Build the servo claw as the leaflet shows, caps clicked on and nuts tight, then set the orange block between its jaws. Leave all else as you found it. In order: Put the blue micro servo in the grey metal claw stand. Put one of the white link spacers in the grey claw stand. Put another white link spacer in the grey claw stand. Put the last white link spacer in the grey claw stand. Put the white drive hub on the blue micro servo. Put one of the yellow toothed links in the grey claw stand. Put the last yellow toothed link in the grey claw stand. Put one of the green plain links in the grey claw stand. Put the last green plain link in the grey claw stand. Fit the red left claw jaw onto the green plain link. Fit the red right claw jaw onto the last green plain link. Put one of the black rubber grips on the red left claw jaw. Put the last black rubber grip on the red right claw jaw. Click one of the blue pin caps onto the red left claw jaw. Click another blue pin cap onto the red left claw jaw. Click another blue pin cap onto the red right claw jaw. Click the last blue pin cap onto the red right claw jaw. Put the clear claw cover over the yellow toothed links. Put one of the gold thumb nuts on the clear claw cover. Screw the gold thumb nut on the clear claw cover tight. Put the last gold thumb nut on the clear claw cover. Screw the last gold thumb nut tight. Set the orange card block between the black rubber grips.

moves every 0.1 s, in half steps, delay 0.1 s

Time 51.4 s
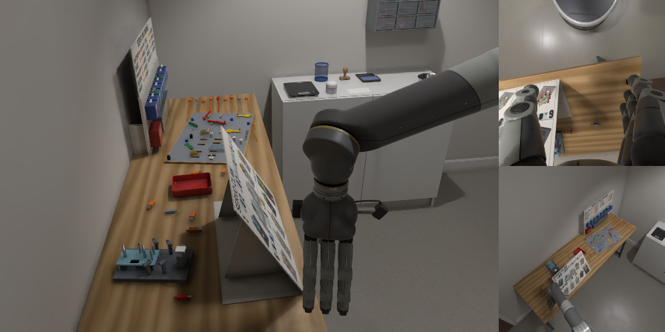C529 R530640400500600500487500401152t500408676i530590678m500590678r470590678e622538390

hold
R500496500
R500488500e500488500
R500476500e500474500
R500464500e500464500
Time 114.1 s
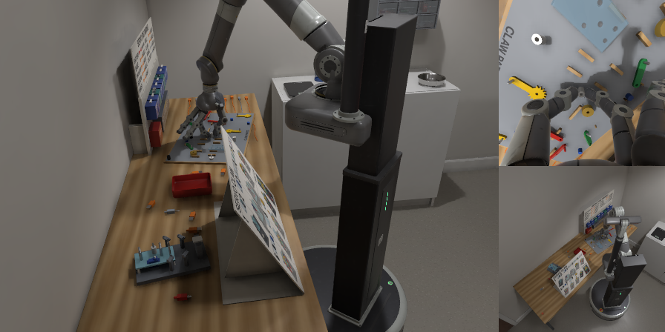C529 R453674637494600497411493454009t500482676i530621660m500514679r470625657e502522609

Rt500508497i500497502m500487494r500493506
R500500500t500509496i500493505m500487494r500491507
R500494500t500510496i500493505m500487494r500491507
R500486500i500496503r500492506
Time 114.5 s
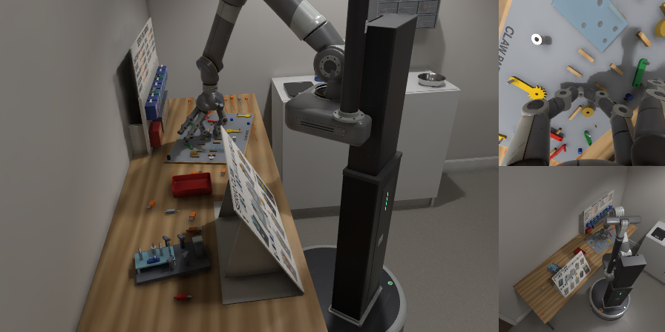C529 R453674637494600497411493454007t500482675i530612668m500513677r470617663e502521609

R500478500t500509497i500499500r500492505
R500472500i500501499r500492505
R500472500499500499500r500492505
R500474500i500503498r500492505
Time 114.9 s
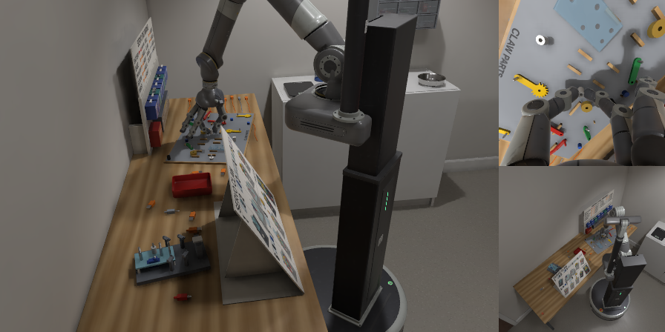C529 R453669637494600497411493454007t500483675i530605672m500513677r470608669e504519608

R500484500r500492505
hold
hold
hold
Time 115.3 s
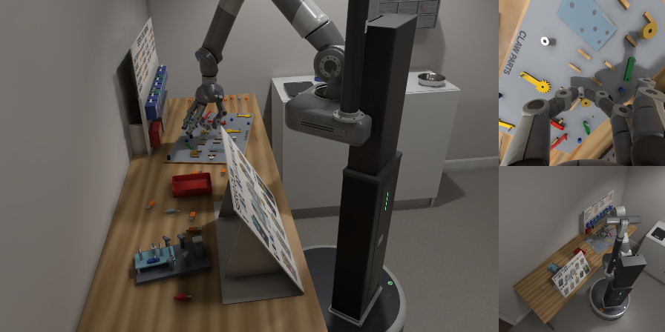C529 R453666636494600497411493454007t500483675i530604673m500513677r470600675e506517607

R498498483500502500500
R497496462500504500500
R496496436500508500500
R495496418500510500500
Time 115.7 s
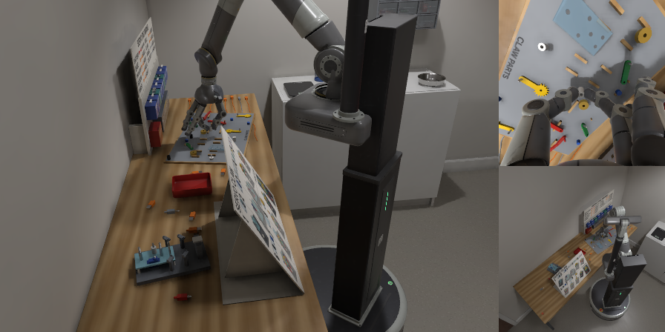C529 R453665631494600497410493457007t500483675i530604673m500513677r470599675e505515602

R493494403500512500500
R492494394500512500500
R492494388500514500500e496488422
R492494391500514500500
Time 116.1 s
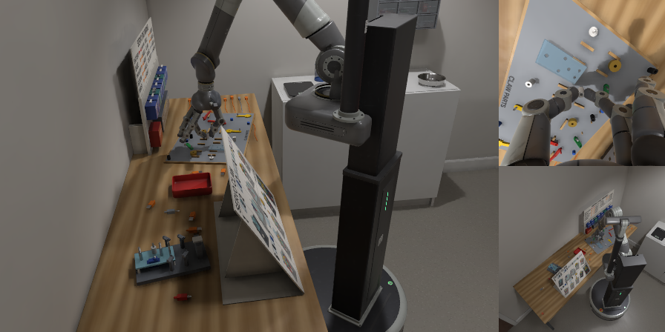C529 R451664609494600498406493465007t500483675i530604673m500513677r470599675e505512587

R492494391500514500500
R492494391499514499500
R490494389499512499500
R490494389500512500500
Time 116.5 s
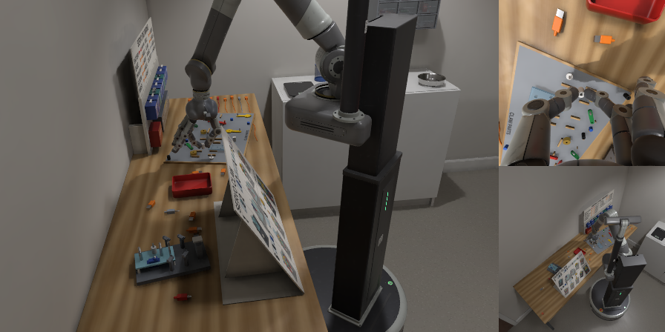C529 R449663587494600498403494475007t500483675i530604673m500513677r470599675e505511575

R493494389500514500500
R495494391500514500500
R492494391500512500500
R492494391500512500500
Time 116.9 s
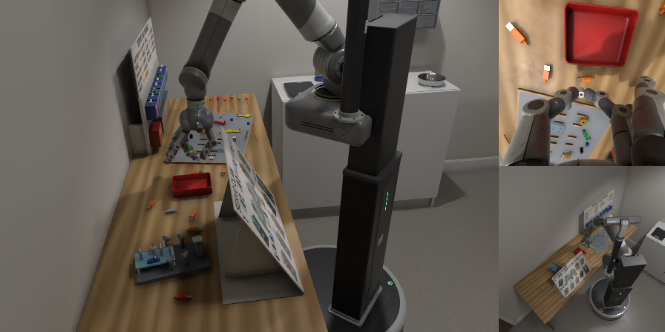C529 R448662563494600499401494485007t500483675i530604673m500513677r470599675e507511560

R492494391499514501500
R492494391499514501500
R493494389500512500500e517518427
R492494388500512500500
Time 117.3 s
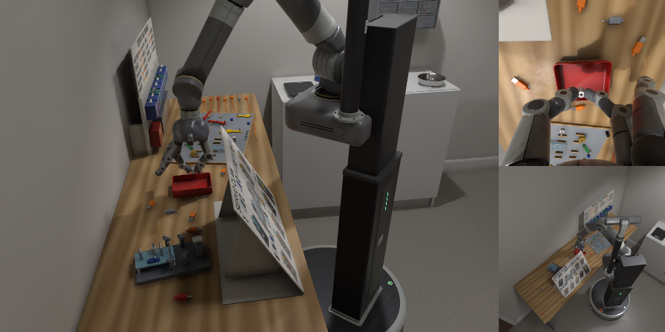C529 R446660535494600500400494497007t500483675i530604673m500513677r470599675e512514541

R492494388499514501500
R492494394499514501500
R492494394500512500500
R492494388500512500500
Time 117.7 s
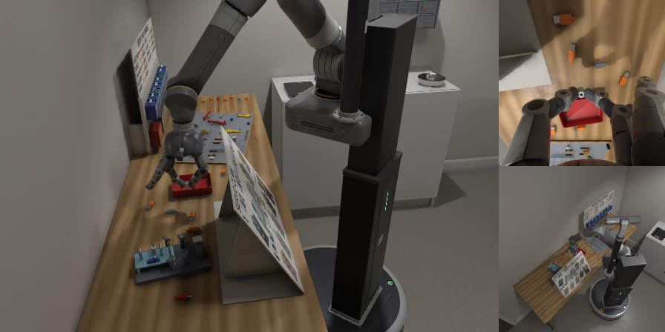C529 R444659514493600500400493507007t500483675i530604673m500513677r470599675e514518530

R492494388499514501500
R492494391499514501500
R493494392500514500500
R492494391500514500500
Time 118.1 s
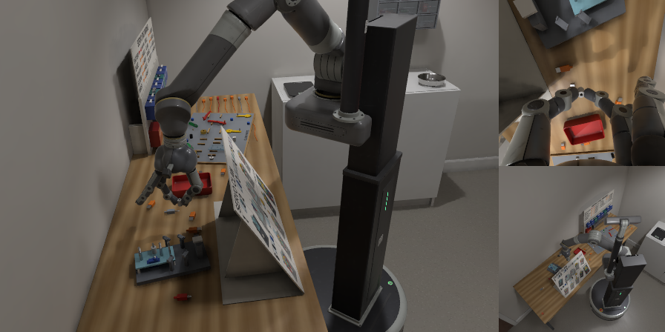C529 R442658489494600501402493517007t500483675i530605673m500513677r470599675e517526518

R492494394499512501500
R493494398499512501500e506552454
R495496415499512501500e503550459
R496498433499508501500
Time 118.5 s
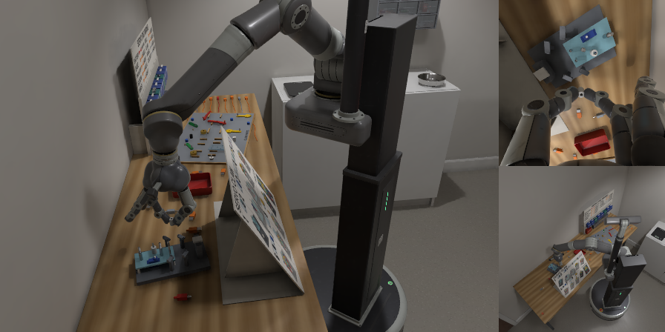C529 R441656465494600502404493527007t500483675i530605672m500513677r470599675e518537507

R496502457497504500500
R497508479
R499510493500502500500
R500506497
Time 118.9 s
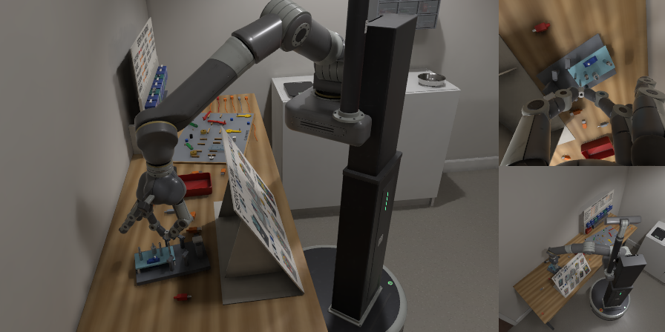C529 R440658455494600502405494532007t500483675i530605672m500513677r470599675e518545502

R500504500499500501500
hold
hold
R500500500
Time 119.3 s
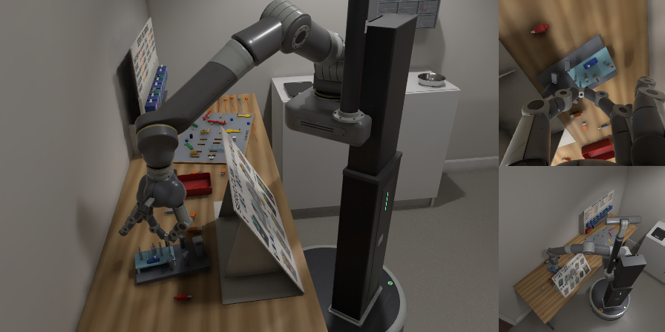C529 R440658455494600502406493532007t500483675i530605672m500513677r470599675e518545502

hold
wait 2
R501504499
R501508499
R500508500
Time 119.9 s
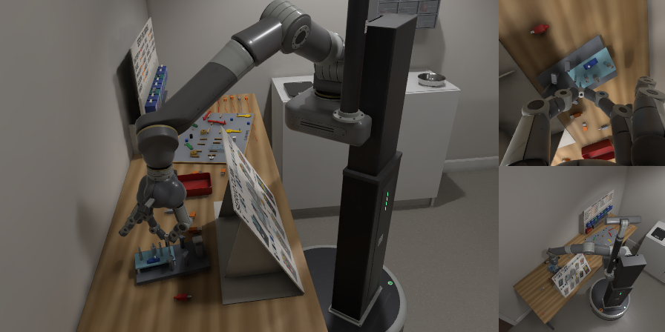C529 R440659454494600502406493532007t500483675i530605672m500513677r470599675e517545502

R499508501m500488495r500501499
R501512501
R501518501
R500520500r500498501
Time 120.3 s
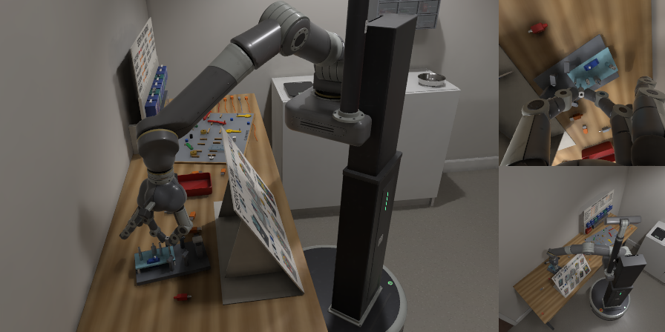C529 R440662454494600502406493532007t500483675i530605672m500513677r470599675e517547502

R500522500
R500520500
R501518501
R500512500
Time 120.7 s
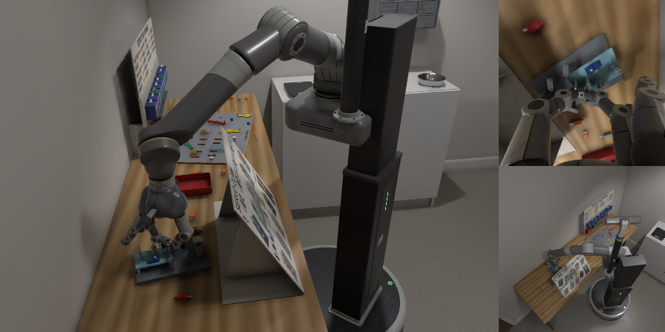C529 R440666454494600502406493532007t500483675i530605672m500513677r470597676e516549501

R500506500
R500502500
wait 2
Rt500505498i500502499m500494498
Rt500501500i500501500m500499500
Rt500498500m500501500
Rt500497500m500502500
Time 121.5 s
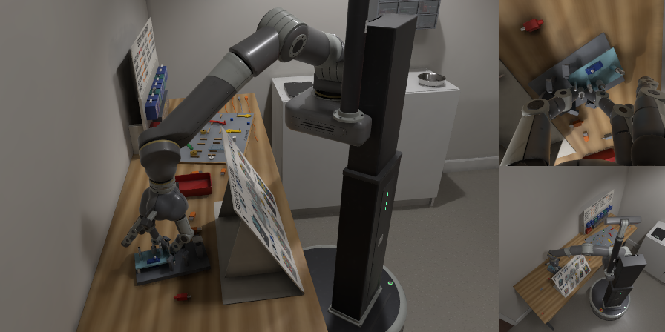C529 R440668454494600502406493532008t500482675i530606672m500514678r470597676e516550501

Rt500496500m500503500
Ri500502499m500504500r500502499
Ri500506496r500508496
Ri500512491m500503500r500516491
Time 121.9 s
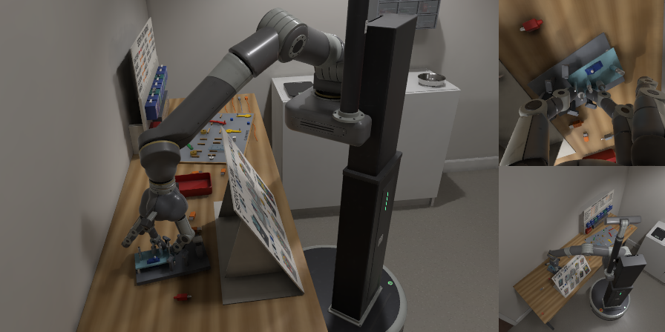C529 R440668454494600502406493532016t500478676i530606671m500518678r470600675e516550501

R500490500i500512491r500516490
R500472500i500513490r500512492
R501448504t500498500i500509492m500503500r500506495
R502426511i500506495r500506496
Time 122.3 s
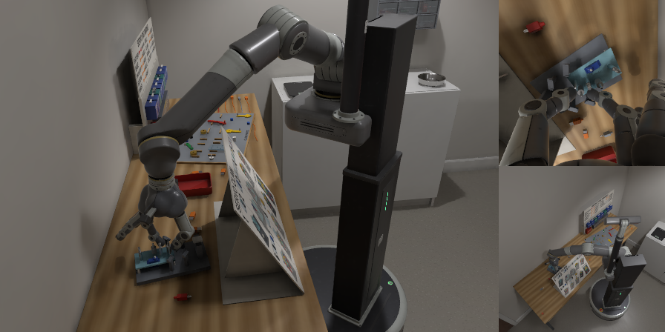C529 R440662454493600502406493532019t500478676i530621660m500520678r470614666e517546502

R506436538500500497500t500498500i500504497r500505496
R508472580r500505496
R508500606500500497500r500507493e507446537
R512508611499500496500i500501499
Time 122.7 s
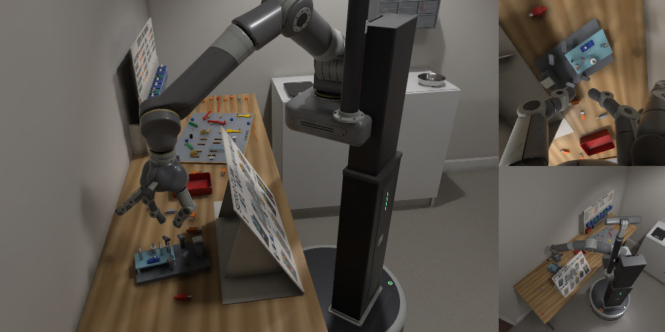C529 R441654467494600501405494532022t500476676i530623658m500522678r470620661e519537507

R515510611r500504496
R514510612502500496500r500503497
R514508612r500503497
R515508611500500497500
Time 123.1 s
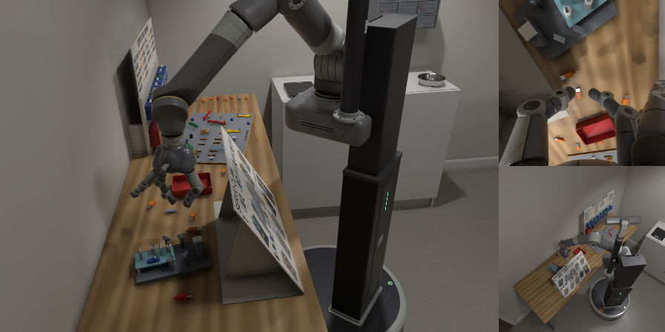C529 R444656491497600501405497532023t500476676i530623659m500522678r470619662e518526517

R519508613r500503497
R521508611r500506494
R524508609e495474542
R525508607501498499500e495476542
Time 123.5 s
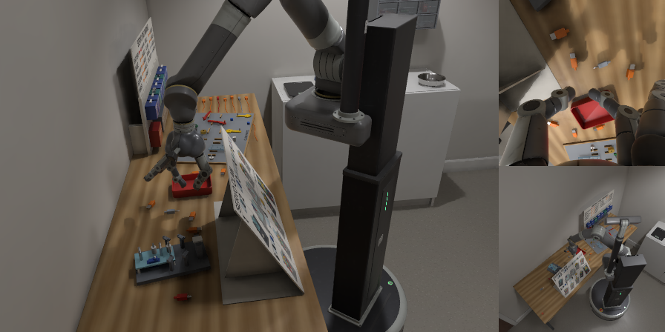C529 R448658516497600500405497532023t500476676i530623659m500522678r470618663e517518529

R525508607e494476546
R525508610e494478549
R528506610
R528506610
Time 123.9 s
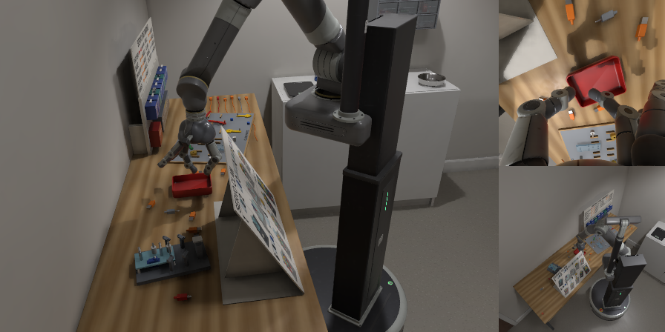C529 R454660540498600500405498531023t500476676i530623659m500522678r470619662e515512539

R528508610501500501500
R530508609
R530506609
R530506609501500501500
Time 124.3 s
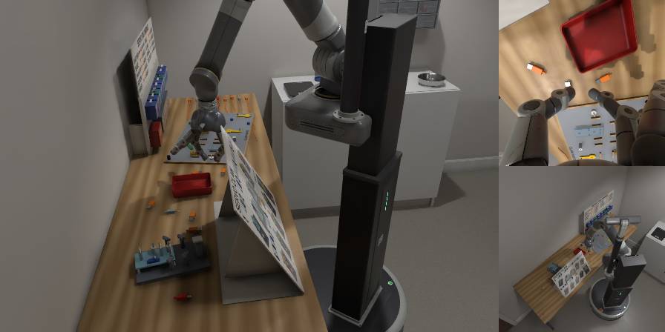C529 R460661564497600500405497531023t500476676i530623659m500522678r470619662e514508553

R528506607
R531508607
R531508607501500501500
R531506607
